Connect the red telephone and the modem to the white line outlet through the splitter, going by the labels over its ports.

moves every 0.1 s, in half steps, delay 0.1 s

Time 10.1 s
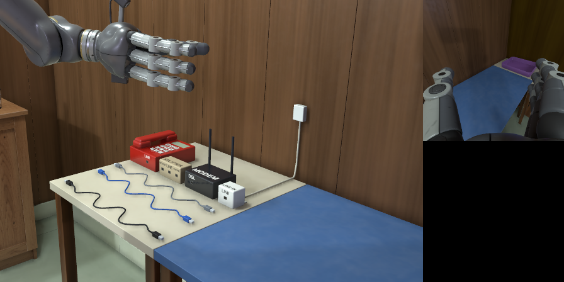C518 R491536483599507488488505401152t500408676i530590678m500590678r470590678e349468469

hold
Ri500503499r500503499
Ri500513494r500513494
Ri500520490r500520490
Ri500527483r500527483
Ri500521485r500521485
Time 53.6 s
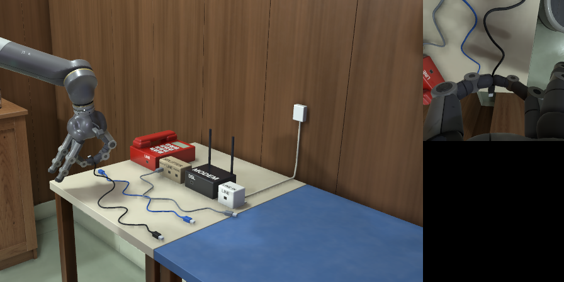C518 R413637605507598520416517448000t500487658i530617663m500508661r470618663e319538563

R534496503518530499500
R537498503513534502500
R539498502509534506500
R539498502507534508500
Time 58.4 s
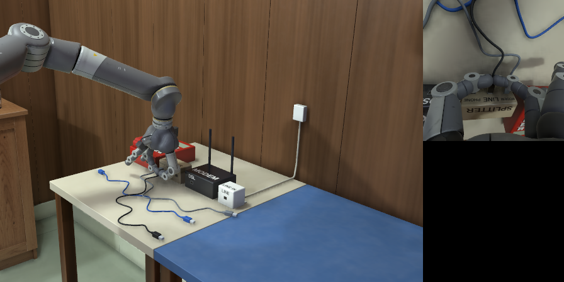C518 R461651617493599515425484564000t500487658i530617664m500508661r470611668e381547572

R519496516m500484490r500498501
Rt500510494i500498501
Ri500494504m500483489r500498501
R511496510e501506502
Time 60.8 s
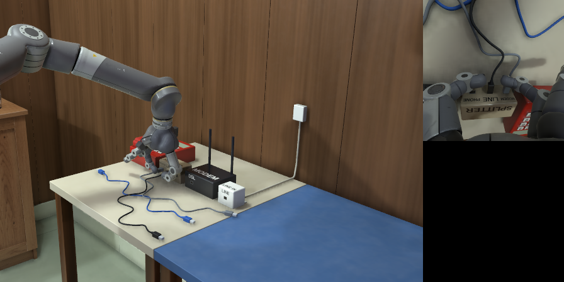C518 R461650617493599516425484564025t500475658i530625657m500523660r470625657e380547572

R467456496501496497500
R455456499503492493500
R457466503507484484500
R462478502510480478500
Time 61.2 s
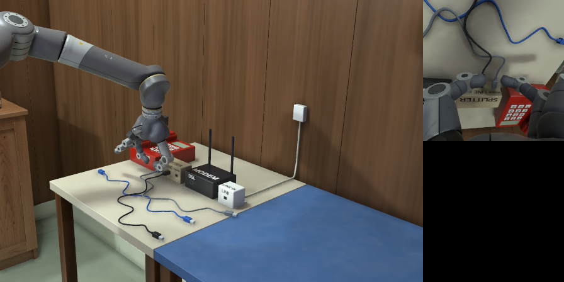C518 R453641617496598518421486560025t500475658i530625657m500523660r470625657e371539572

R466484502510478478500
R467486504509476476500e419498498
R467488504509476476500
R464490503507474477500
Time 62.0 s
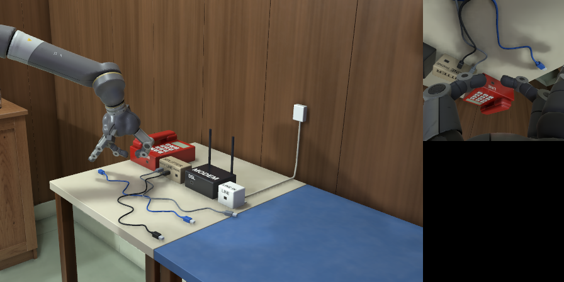C518 R438636619518593532403511523025t500475658i530625657m500523660r470625657e339536569

R464496506495466491500e467506492
R463498504494466490500
R463498504494466490500
R465496505495468491500
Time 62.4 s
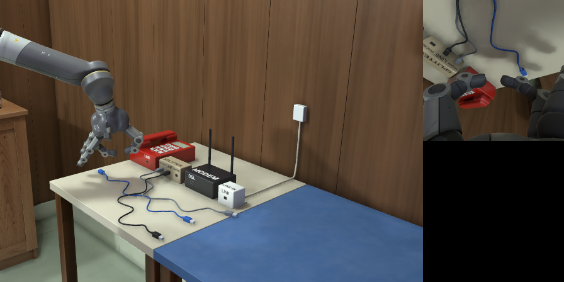C518 R429635620517593533402519497025t500475658i530625657m500523660r470625657e331537567

R468500505496468493500
R468502505495466491500
R467502504495466491500e473510493
R469502503497468490500
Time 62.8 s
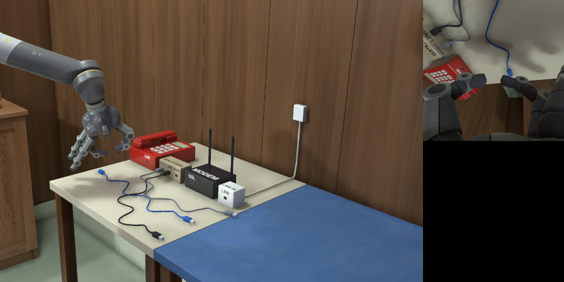C518 R422635621515593533408525471025t500475658i530625657m500523660r470625657e325537565

R472504503497468490500
R474506504497466490500
R477506505495466489500
R480508502495468489500
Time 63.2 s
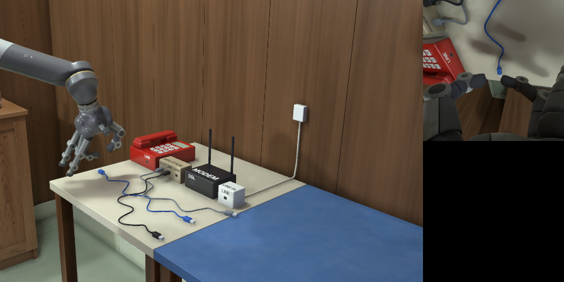C518 R416636622513593534421531447025t500475658i530625657m500523660r470625657e320539564

R485510502497472490500e482520497
R489510502498476492500e486522499
R493510500498480492500
R497508499500486496500
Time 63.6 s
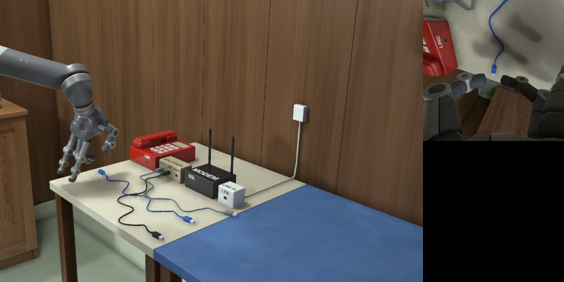C518 R413638622513593534436535431025t500475658i530625657m500523660r470625657e316544563

R500504500499494498500
hold
hold
R498502501495500503500t500504500m500496500
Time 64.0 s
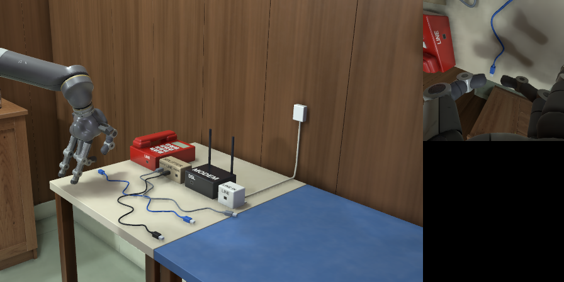C518 R412639622513593534440535428025t500475658i530625657m500523660r470625657e316545563

R499508503490500506500t500504499i500499501m500494498r500498502
R504514507482500509500t500503500i500500499m500497500r500500499
R506516510477500512500t500504498i500499501m500494497r500498502
R508520514473500514500t500508496i500496504m500488494r500496504
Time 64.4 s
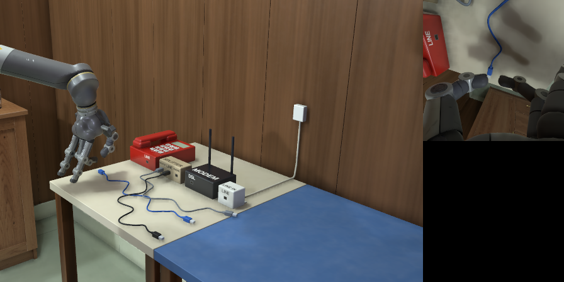C518 R412641623508597524438524425017t500478657i530623659m500519659r470623659e320545565

R508522516472498515500t500500499i500502498m500498500r500502498
R508526516471498513500t500498502i500503497m500505503r500503497
R508528516472498512500
R507528512477500512500r500502498
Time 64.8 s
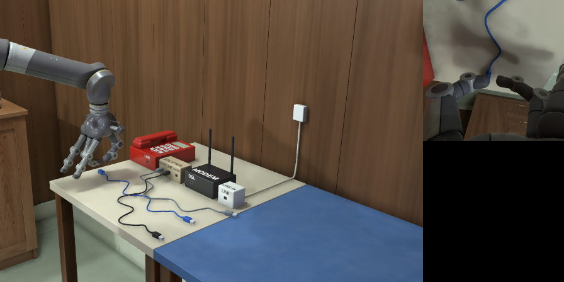C518 R414647626498600502438501422013t500480657i530623658m500516659r470623658e335547571

R505528509483500510500
R503526505490500506500
R499526503
R497526499
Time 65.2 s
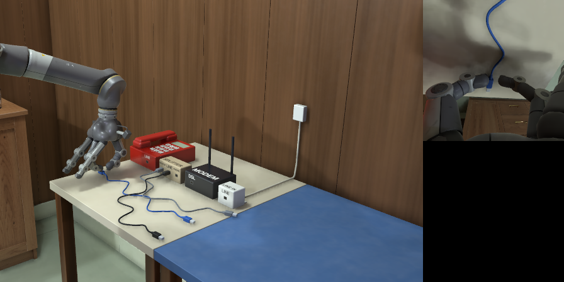C518 R415652628492599490438487422016t500479658i530625657m500519659r470624657e348552574

R499520498
R500510500
hold
hold
Rt500505501m500496501
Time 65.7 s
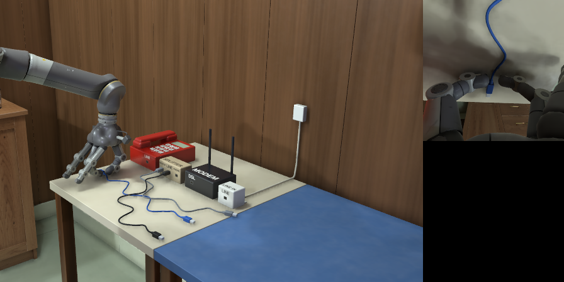C518 R414656628492599491438488422016t500480657i530625657m500519659r470625657e348555575

hold
Rt500505500m500495500
Rt500504500m500495500
Rt500503500m500495500
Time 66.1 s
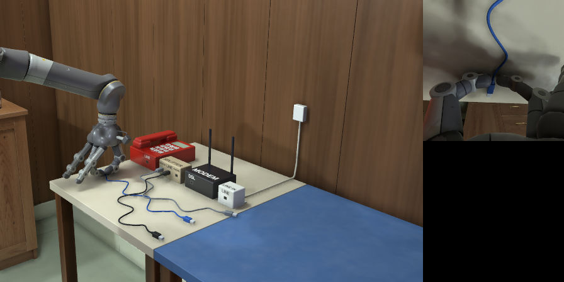C518 R414656628492599491438488422007t500484658i530625657m500514660r470625657e348555575

Rt500503500m500495500
Rt500503500m500495500
Rt500504500
Rt500499500m500499499
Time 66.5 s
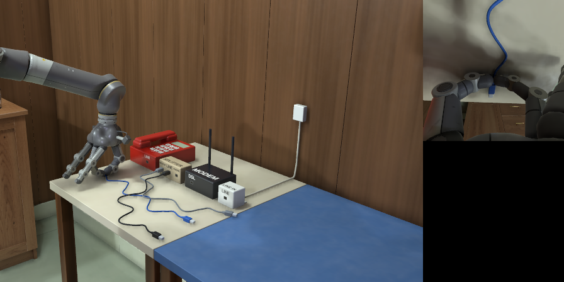C518 R414656628492599491438488422000t500487658i530625657m500509661r470625657e348555575

Rt500503498i500497502m500494496r500498502
Ri500495504r500495504
R500498500i500495504m500494497r500494505
R502486499r500495504
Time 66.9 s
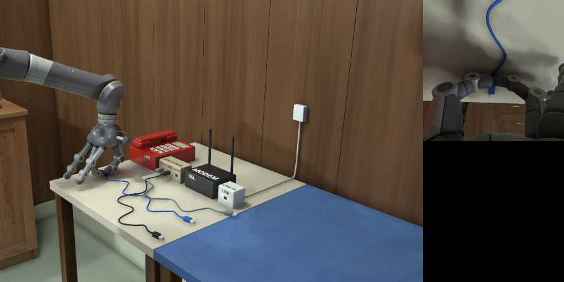C518 R414656628492599491438488422000t500488658i530621660m500509660r470621660e348555575

R502468499i500496503r500495504e497488499
R504448500i500496504r500495504
R509432499502502499500i500496504r500496503
R513436499509510495500i500495503r500497502
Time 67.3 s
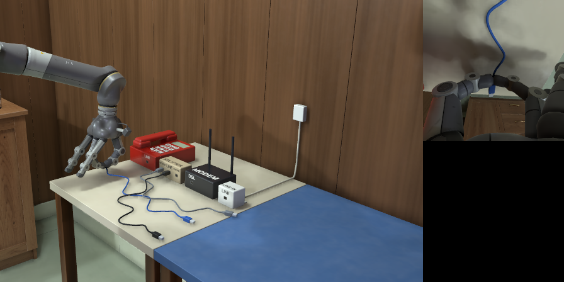C518 R415648628492599491438488422000t500488658i530618663m500508660r470615664e347552574

R511458498515520491500i500501499
R506478499522524489500i500501499
R507484500523524488500i500499500
R509486499524524490500i500498501r500501500
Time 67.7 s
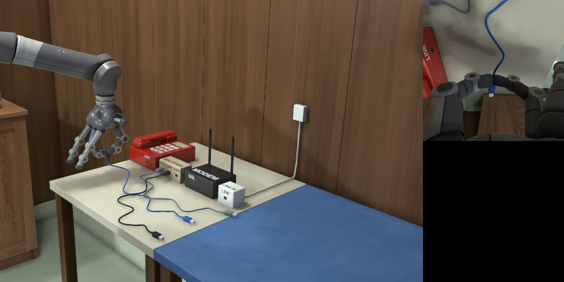C518 R417639628499600505427503432000t500488658i530616664m500508660r470613666e341544572

R509490499524526493500r500502499
R507492500524526493500i500502499e461500489
R508492502524526493500r500501499
R509494499521528496500i500502499
